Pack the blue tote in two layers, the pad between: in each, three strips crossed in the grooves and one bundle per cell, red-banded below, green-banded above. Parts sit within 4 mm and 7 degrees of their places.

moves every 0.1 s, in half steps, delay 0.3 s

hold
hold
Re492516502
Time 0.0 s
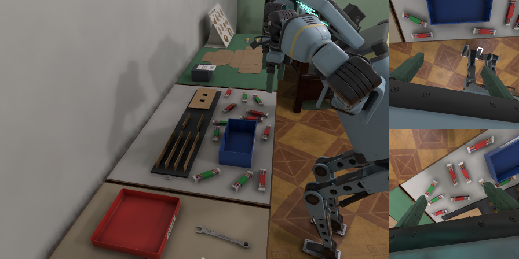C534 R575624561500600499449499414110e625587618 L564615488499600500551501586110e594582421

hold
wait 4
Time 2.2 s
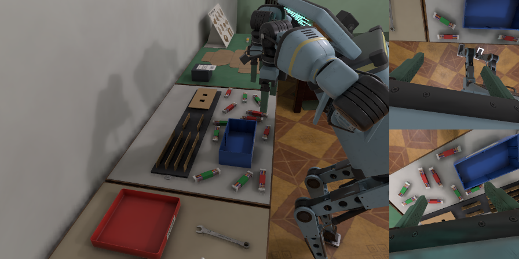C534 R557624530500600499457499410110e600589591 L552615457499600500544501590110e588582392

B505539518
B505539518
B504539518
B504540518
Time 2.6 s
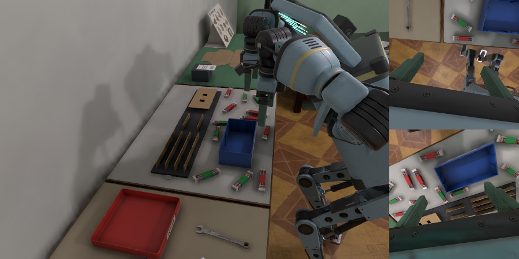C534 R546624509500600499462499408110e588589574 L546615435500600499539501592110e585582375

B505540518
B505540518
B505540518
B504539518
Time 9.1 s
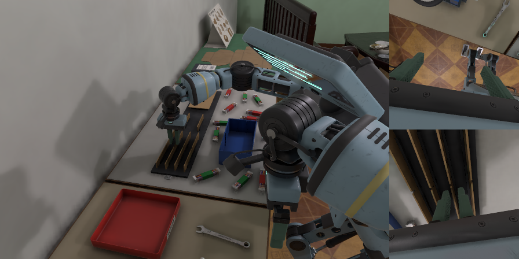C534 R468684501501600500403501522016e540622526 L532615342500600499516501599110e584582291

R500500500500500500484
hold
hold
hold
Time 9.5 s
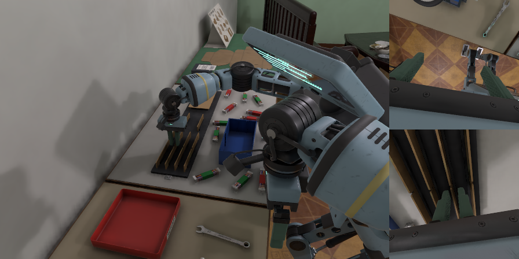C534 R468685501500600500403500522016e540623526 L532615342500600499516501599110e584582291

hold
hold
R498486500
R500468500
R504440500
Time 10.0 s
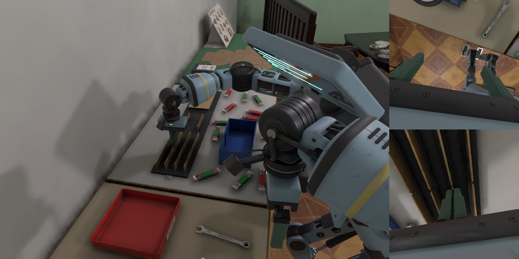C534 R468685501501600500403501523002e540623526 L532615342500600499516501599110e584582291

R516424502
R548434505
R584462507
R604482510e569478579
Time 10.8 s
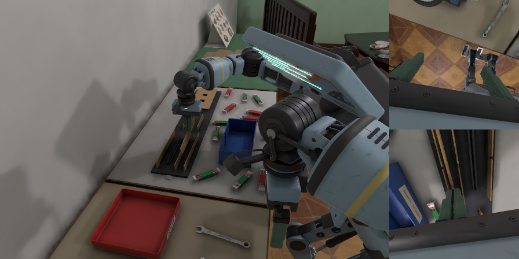C534 R487668503499600500402499522002e552613540 L532615343500600499516501599110e584582291

R610492508e575502549
R610494508e577506545
R608492508e579508541
R606496508e579512537
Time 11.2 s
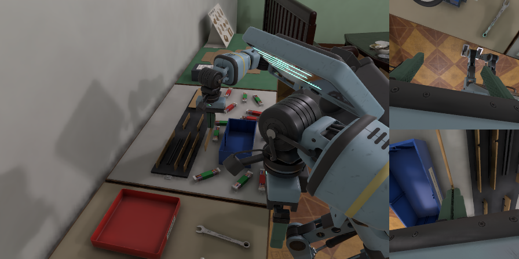C534 R510667505499600500402499522002e567612553 L532615342500600499516501599110e584582291

R596496507498502498500e572514529
R570496505
R546498503500500498500
R522498502
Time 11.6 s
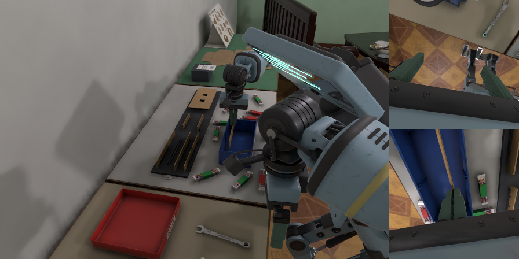C534 R533666507499600500402499522002e584614562 L532615342500600499516501599110e584582291

hold
hold
R500502500
R500500500
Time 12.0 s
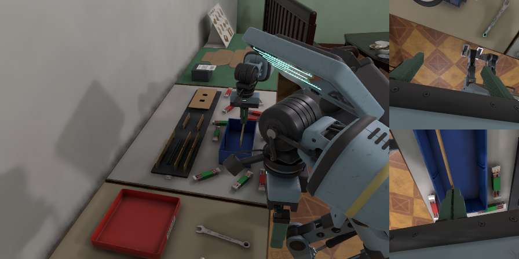C534 R541665507500600500403500523002e592616565 L532615342500600499516501599110e584582291

R500486498
R500476496502502500500
R502490488504502498500
R502512484506504498500
R502514490
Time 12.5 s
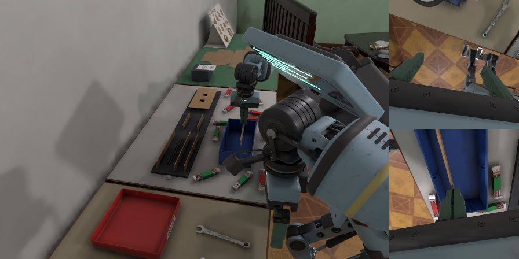C534 R541665507500600500403500523002e592615564 L532615342500600499516501599110e584582291

R500506496
hold
R500500500
hold
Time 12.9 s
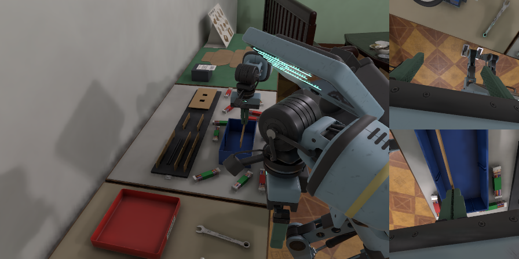C534 R541664505501600503403500525002e589614563 L531615342500600499516501599110e584582291

R502506502498500502500
R504512502498500506500
R506516502498500506500
R504514502498500506500
R502510502
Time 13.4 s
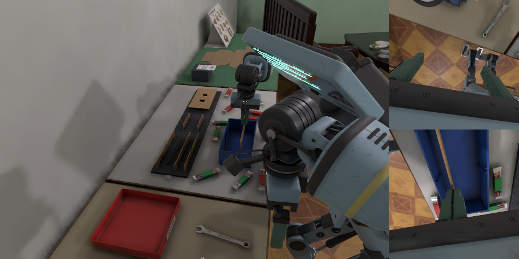C534 R542665505500600502403499525002e589615563 L531615342500600499516501599110e584582291

hold
hold
hold
R500508500498500500500
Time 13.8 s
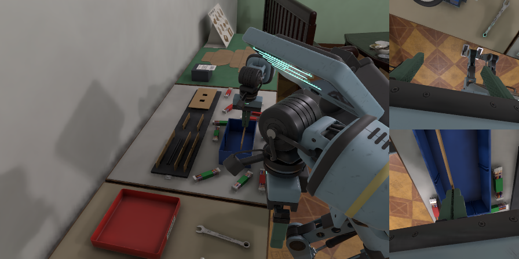C534 R542668505496600501403496525002e592617565 L532615342500600499516501599110e584582291

R500518502
R500524502
R500526500
R500538500
R500548500e496506498
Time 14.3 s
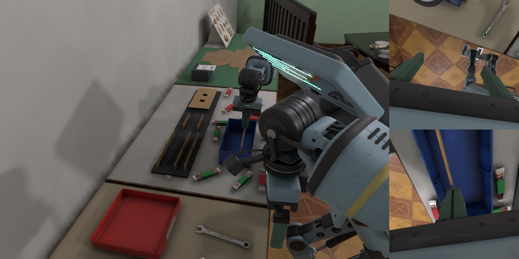C534 R542670506496600501403496525002e593618565 L532615342500600499516501599110e584582291

R500554500e496510500
R500554500
R502544500
R502526500
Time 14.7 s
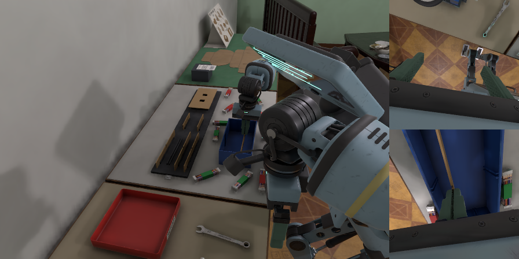C534 R542679506496600501403496525002e592620565 L532615342500600499516501599110e584582291

R500512498
hold
hold
R500500500
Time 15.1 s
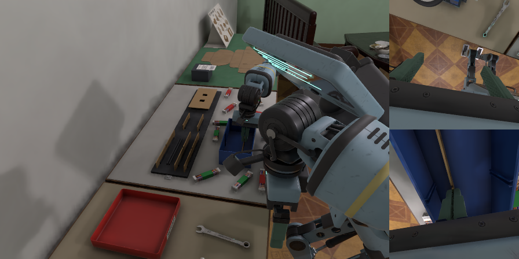C534 R542687506496600501403496525002e592623565 L532615342500600499516501599110e584582291

R500500500498500500514
hold
hold
hold
R500498500
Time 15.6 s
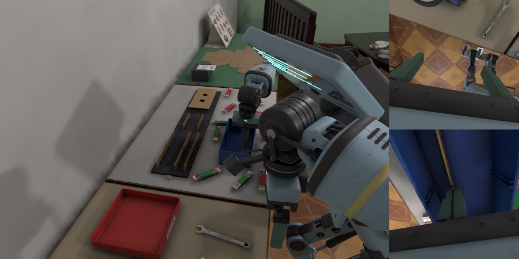C534 R542687505496600501403496525007e591623565 L532615342500600499516501599110e584582291

R500484500
R500466500
R500436500
R494414500
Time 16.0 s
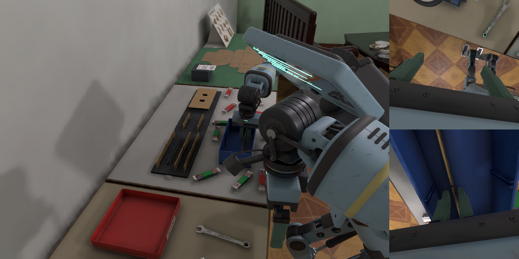C534 R542687505496600501403496525016e592623565 L532615342500600499516501599110e584582291

R470412500e480462488
R440428501502500498517e456460483
R414464501e438468475
R396500500500500498500e430480471
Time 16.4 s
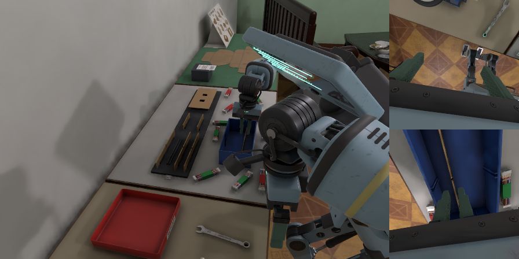C534 R542674506496600500403496525016e593619565 L532615342500600499516501599110e584582291

R390518502
R388522502
R390522500500500500500
R390524500
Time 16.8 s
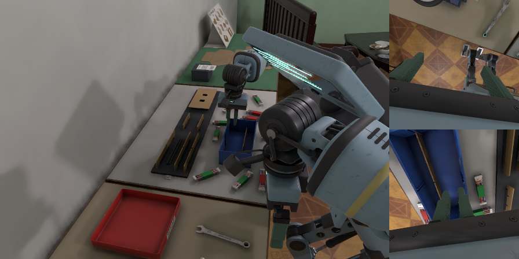C534 R525665505497600501403497525016e581612560 L532615342500600499516501599110e584582291

R388524502500500500500e423506445
R388524502e427508441
R388524502e425512433
R390524502500500500500
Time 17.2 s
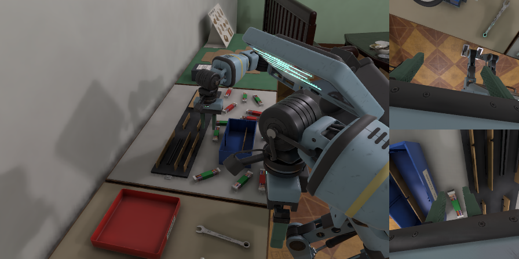C534 R505669505499600500403499525033e564613551 L532615342500600499516501599110e584582291

R398520502
R410520501502500500500
R428514501
R448512501
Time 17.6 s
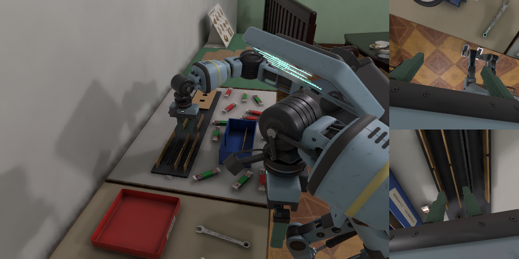C534 R478674505500600499403500525033e548616536 L532615342500600499516501599110e584582291

R468508502
hold
hold
R500502500500500500483
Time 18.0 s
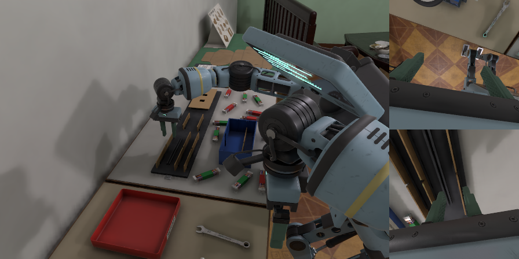C534 R463677505501600500403501525033e537620520 L531615342500600499516501599110e584582291

R500512500
R500526500
R500538502
R500542500
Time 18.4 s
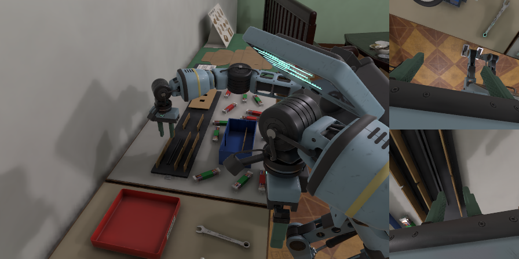C534 R461678506500600500403500525030e536621518 L532615342500600499516501599110e584582291

R500536500
R500524500
hold
R500504500
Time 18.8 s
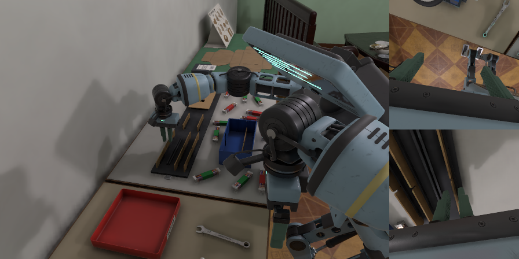C534 R461685506501600500403501525016e536625518 L532615342500600499516501599110e584582291

R500500500
R500500500500500500484
hold
hold
hold
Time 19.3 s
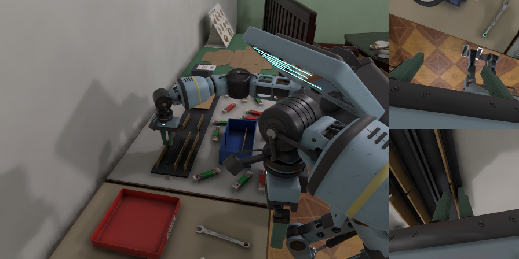C534 R461688506500600500403500525016e536627518 L532615342500600499516501599110e584582291

hold
hold
R500486500
R500468500
R504440500
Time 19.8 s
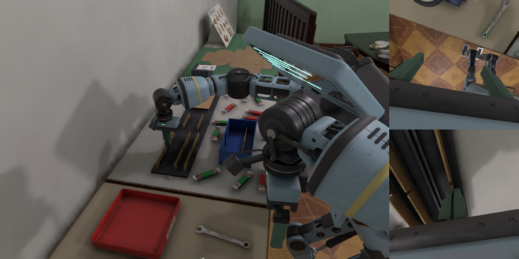C534 R461688506500600500403500525002e536626518 L532615342500600499516501599110e584582291

R514426500
R538436503
R564466505
R584482507e559472585 Le502500500
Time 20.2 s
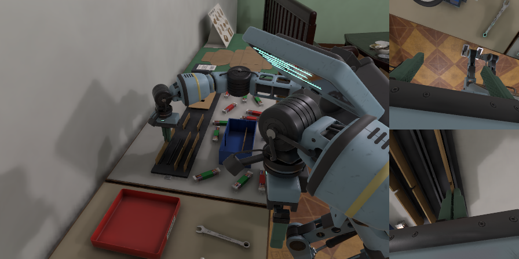C534 R461681506500600500403500525002e536623519 L531615342500600499516501599110e584582291

R598488507e567478585
R606492506e573486581
R610494506e577490575
R610494506e575492565
